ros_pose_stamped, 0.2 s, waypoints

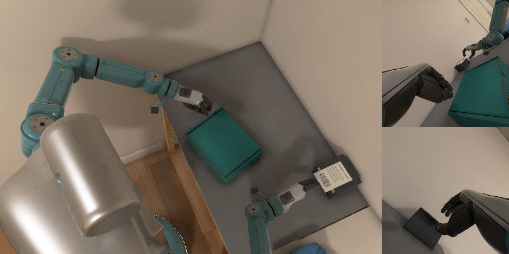R 617 -314 87, 83 -28 -49, 46 -16 87, 30, tips 15 24 124, 21 69 126, 4 69 125. L 532 125 149, 30 -43 -85, -46 71 -53, 0, tips 15 -39 125, 22 -51 125, 4 -51 126. Base. Camera 89 -273 1254, 30 32 -90, 73 -68 0
right_pose: {position: {x: 0.6169, y: -0.3135, z: 0.0873}, orientation: {x: 0.702, y: 0.502, z: 0.294, w: 0.411}}
right_gripper: {position: 0.0298}
right_thumb: {thumb_x: 0.0152, thumb_y: 0.0244, thumb_z: 0.1245}
right_index: {index_x: 0.0210, index_y: 0.0689, index_z: 0.1256}
right_middle: {middle_x: 0.0043, middle_y: 0.0694, middle_z: 0.1254}
left_pose: {position: {x: 0.5323, y: 0.1248, z: 0.1491}, orientation: {x: -0.275, y: 0.921, z: -0.261, w: 0.086}}
left_gripper: {position: 0.0000}
left_thumb: {thumb_x: 0.0152, thumb_y: -0.0388, thumb_z: 0.1246}
left_index: {index_x: 0.0216, index_y: -0.0507, index_z: 0.1255}
left_middle: {middle_x: 0.0039, middle_y: -0.0511, middle_z: 0.1255}
base: {forward: 0.0000, left: 0.0000, turn_left: 0.000}

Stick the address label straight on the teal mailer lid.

right_pose: {position: {x: 0.6234, y: -0.3169, z: 0.0854}, orientation: {x: 0.701, y: 0.500, z: 0.296, w: 0.412}}
right_gripper: {position: 0.0294}
right_thumb: {thumb_x: 0.0150, thumb_y: 0.0240, thumb_z: 0.1240}
right_index: {index_x: 0.0210, index_y: 0.0690, index_z: 0.1256}
right_middle: {middle_x: 0.0043, middle_y: 0.0695, middle_z: 0.1253}
left_pose: {position: {x: 0.5417, y: 0.1318, z: 0.1517}, orientation: {x: -0.241, y: 0.938, z: -0.241, w: 0.067}}
left_thumb: {thumb_x: 0.0152, thumb_y: -0.0437, thumb_z: 0.1226}
left_index: {index_x: 0.0206, index_y: -0.0477, index_z: 0.1245}
left_middle: {middle_x: 0.0039, middle_y: -0.0491, middle_z: 0.1245}
base: {forward: 0.0001, left: 0.0000, turn_left: 0.000}
